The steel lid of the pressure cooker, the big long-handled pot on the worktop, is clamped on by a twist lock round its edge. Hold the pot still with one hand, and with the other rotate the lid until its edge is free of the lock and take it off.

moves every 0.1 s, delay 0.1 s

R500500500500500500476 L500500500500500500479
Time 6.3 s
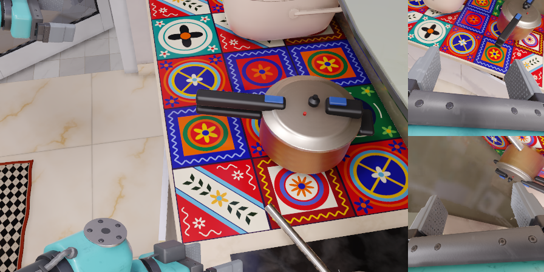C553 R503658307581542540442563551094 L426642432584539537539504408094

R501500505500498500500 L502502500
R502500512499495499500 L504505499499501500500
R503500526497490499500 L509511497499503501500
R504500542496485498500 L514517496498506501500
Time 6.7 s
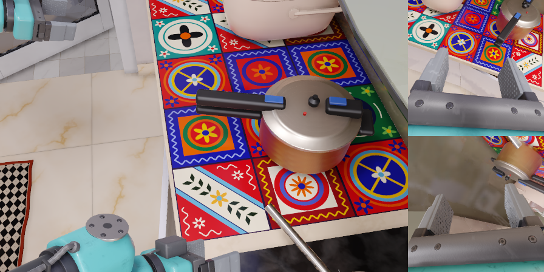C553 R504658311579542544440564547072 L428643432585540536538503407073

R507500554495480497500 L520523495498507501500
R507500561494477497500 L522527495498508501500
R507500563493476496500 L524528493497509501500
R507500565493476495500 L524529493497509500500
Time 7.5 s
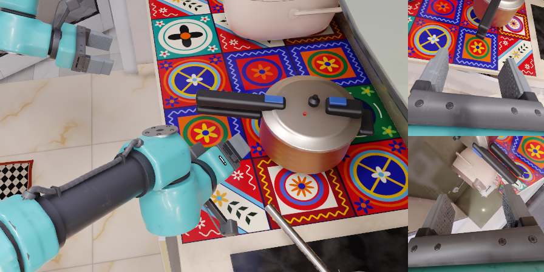C553 R509659363544547577436576489070 L447666427590543511514496401073

R509505563488474491500 L525527495496507496500
R509507562485475490500 L525527495497507495500
R510509558482477490500 L524525495498506494500
R512512558477478488500 L525526496498505493500
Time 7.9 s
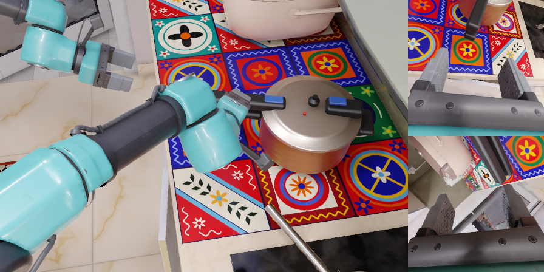C553 R512661389521559578459578453070 L458677424593537499503491400073

R513515552473482487500 L525526496499504492500
R513515545472487486500 L525524497500502491500
R514516538470491484500 L526524497500501490500
R514516530469496483500 L526523498501499489500
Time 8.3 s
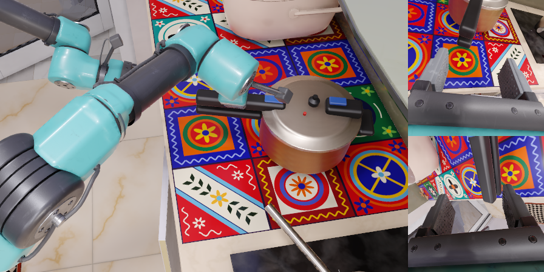C553 R517668411518583554489556418070 L469688423596526494497490401073

R514517523469501482500 L527523499503497488500
R514517516470505481500 L526522499505495486500
R513515510474507482500 L523519500506494487500
R510512505480508484500 L519514501505493490500
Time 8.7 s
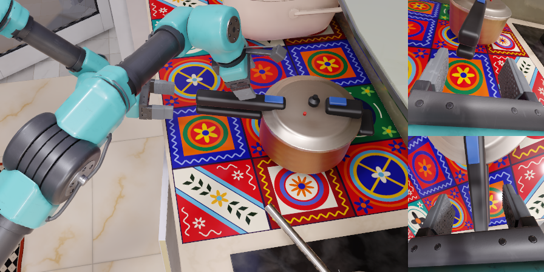C553 R523675420542590513496516401070 L481698422600508500500495400073

R508511502486507489500 L514510501504495494500
R506511500494504495500 L509507501502498497500
R504508500498502498500 L505503500
R503503499
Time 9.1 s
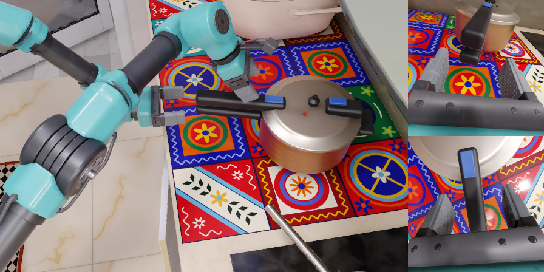C553 R526679420554584494489500401070 L486702423600500506506500400073

hold
hold
L500501500
L502503501
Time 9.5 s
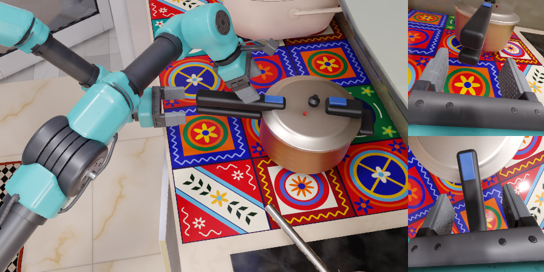C553 R526680420554584493488500401070 L486702423600500506506500400073

R500501501 L506506502
R500504503 L513510502
R500510504 L519513503500501500500
R502518505500501500500 L523514503
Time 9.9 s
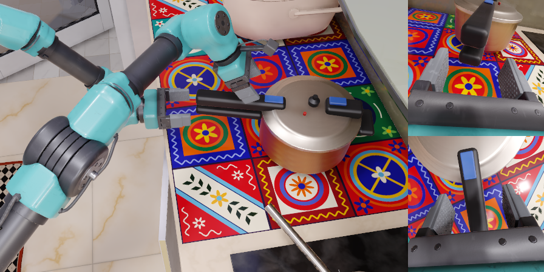C553 R526681421554584493489500401070 L490706423600500506506500400073

R503524505 L524510503
R504526504 L522507502
R505520501501501500482 L517504501
R504517500 L513502501
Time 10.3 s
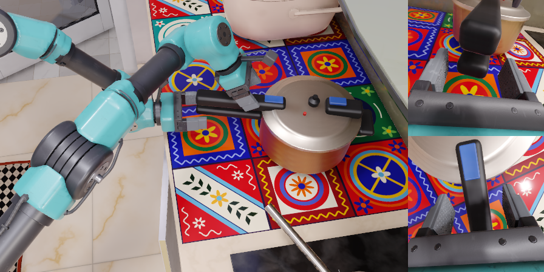C553 R528691423554584493487500401068 L500710425600500505505500400073

R504512500500500500500 L511501501
R503508500 L508500500
R502505500 L504500500
R501501499
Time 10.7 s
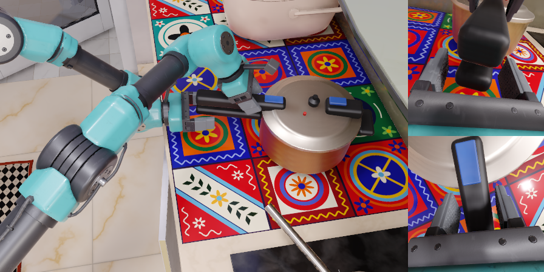C553 R529696423554584493487500401052 L504710425600500505505500400073

R501501500
L500500500
R500501500
hold
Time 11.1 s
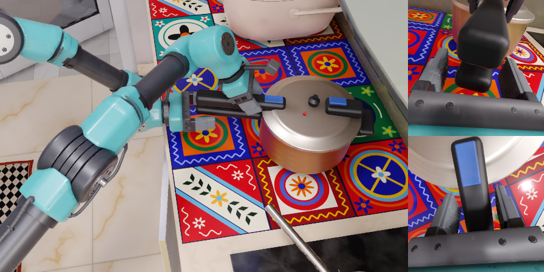C553 R529696423554584493487500401052 L504710425600500505505500400073

hold
R500500500500500500460 L500500500500500500469
R500500500500500500460
R500500500500500500460
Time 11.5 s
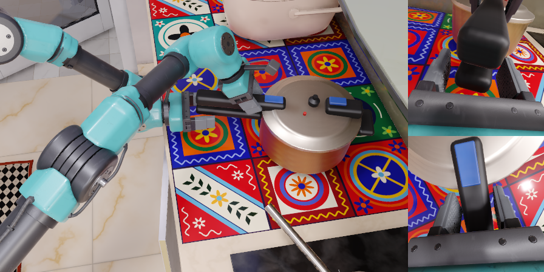C553 R529696423554584493487500401042 L504710425600500505505500400062

R500500500500500500462
hold
hold
R500500500500500500500
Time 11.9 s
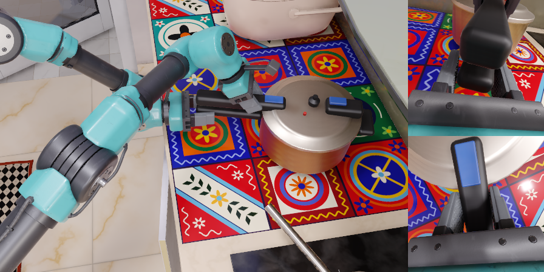C553 R529696423554584493487500401038 L504710425600500505505500400046

R500500499500499500500 L501500499500500500495
R499500496500497500500
R499500492500493500500 L501500499500499500500
R499500487500490500500
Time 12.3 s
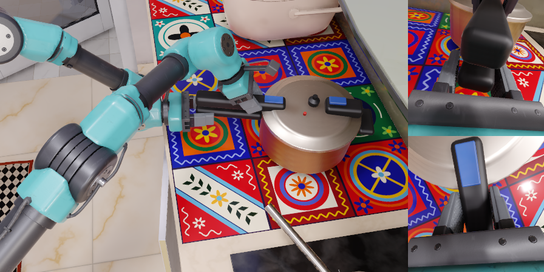C553 R529696422554584495490500401038 L504710424600500503503500400044

R500500482499487501500 L502500503
R500500480499485501500
R501500478499484501500
R502500478499484501500
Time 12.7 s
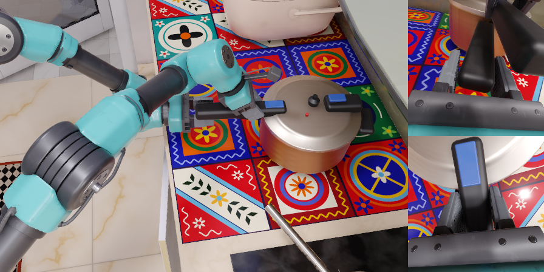C553 R529696416555583505508501400038 L504710424600500503503500400044

R503500478499485501500
R504500479499486501500
R505500479499486501500
R505500480499487501500
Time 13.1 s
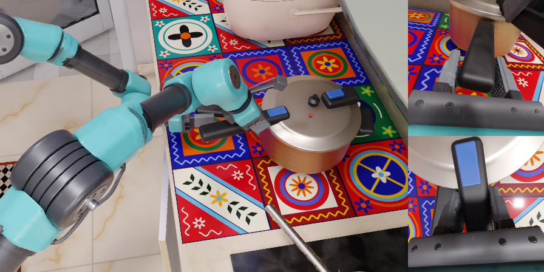C553 R531696408552583518532501405038 L504710424600500503503500400044

R506500482499488501500 L501500503
R506500484499489500500
R504500487499493500500
R503500491499496500500
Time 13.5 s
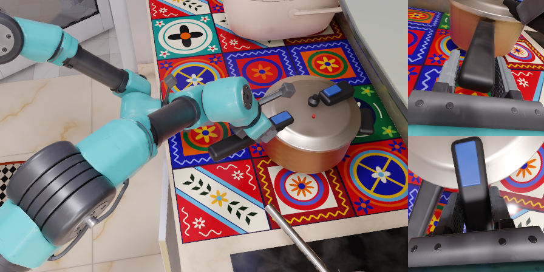C553 R534696401547584528551500414038 L504710424600500503503500400045

R501498495
R499494497
R499488497
R498482497500501499500
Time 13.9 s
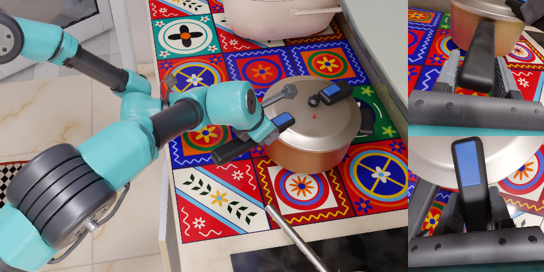C553 R535695400546584529553500415038 L504710425600500503503500400045

R496478496
R495476496
R496481496502501496500
R497486496
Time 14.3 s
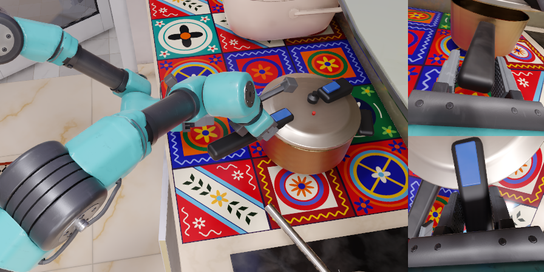C553 R532688398545585528553500415038 L504710425600500503503500400045

R499491498502500497500
R500495500503499496500
hold
hold
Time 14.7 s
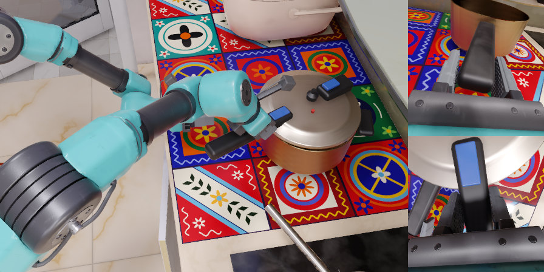C553 R531687397546584529553500415038 L504710425600500503503500400045

hold
R502496500502501496500
R500496502 L501500501500498500528
R497496506
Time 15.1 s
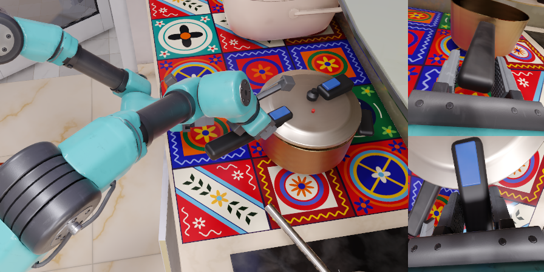C553 R531686397547583529552500415038 L504710425600500503503500400045

R491496514502499497500
R485495522
R479494531 L496500500
R475494538 L490500500
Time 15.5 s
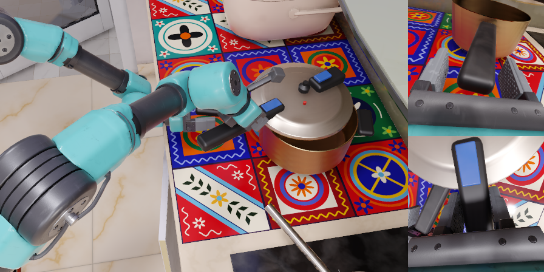C553 R526686404547583529552500415038 L504710425600500504504500400073

R472494541 L479499500
R470494542502499496500 L466499499
R471495542 L455497499
R471496542 L450495498
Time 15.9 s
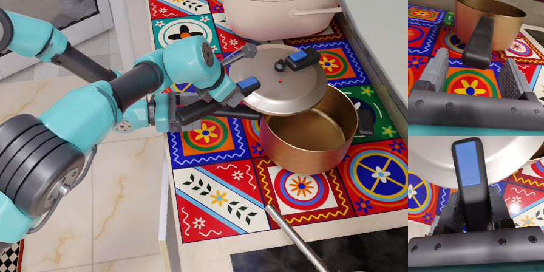C553 R513684421548583529553500415038 L493710424600500505505500400073

R471497542 L448493497
R471499542 L447491496
R471505541 L446490496
R472511538 L448489497
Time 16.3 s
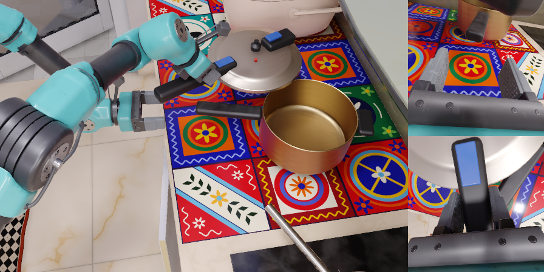C553 R499685439547583529553500415038 L470706423600500505505500400073

R476521534 L447488497
R481533526 L447487496
R488542515 L449487496
R493546507 L449487497
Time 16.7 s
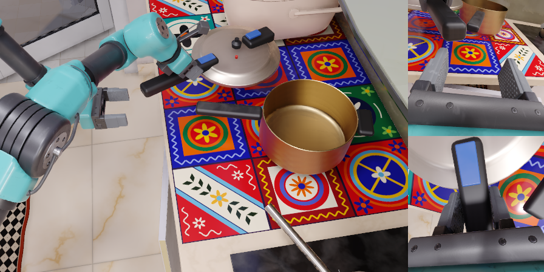C553 R489698452548583530553500415038 L447701421600500505505500400073

R498545501 L452488497
R500538499 L459490497500500500500
R501528498 L469492497
R501520499 L480495498
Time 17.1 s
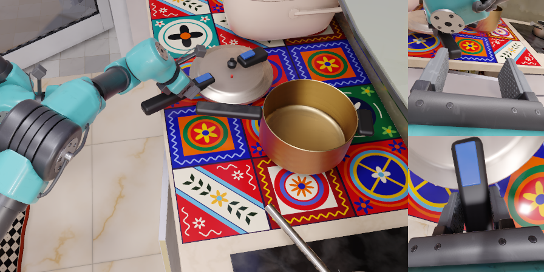C553 R488716453548583530553500415038 L428696419600500505505500400073

R501513499 L489497500
R501509500
R501507500
R502506500
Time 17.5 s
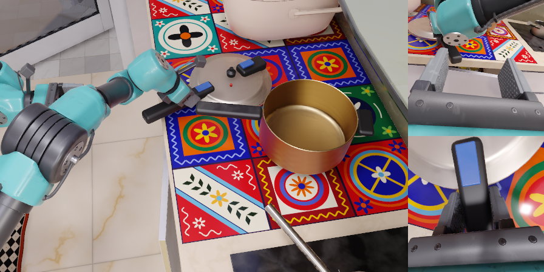C553 R488723452548583530553500415038 L424695419600500505505500400073

R502504500
R501502501
R501500501501501498500
hold
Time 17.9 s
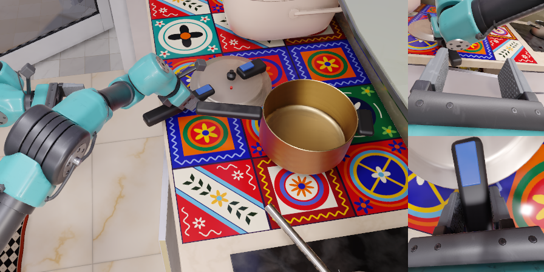C553 R488726452548583530553500415038 L424695419600500505505500400073

hold
hold
R500498500502500497500
hold
R500498500501500498500
